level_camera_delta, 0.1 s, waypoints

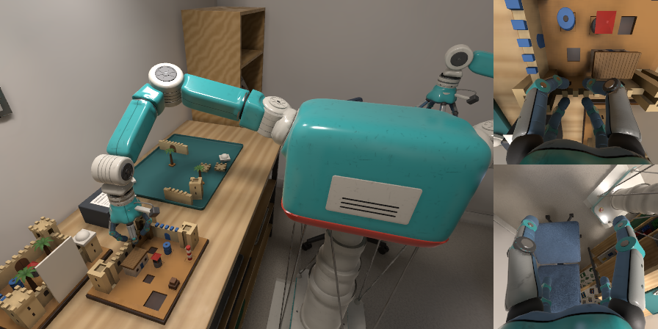R 652 371 862, 0 100 0, -96 0 27, 126, tips 0 -73 123, 72 0 123, 0 72 123, -72 0 123. L -304 561 506, 0 100 -1, 47 -1 -88, 31, tips 0 22 123, 22 0 123, 0 -22 123, -22 0 123. Base. Camera 632, 1 54 84, 100 -1 0

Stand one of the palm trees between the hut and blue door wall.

R501501501 L500479500501500500509t500507500i507500500m500494500r494500500 B500500500
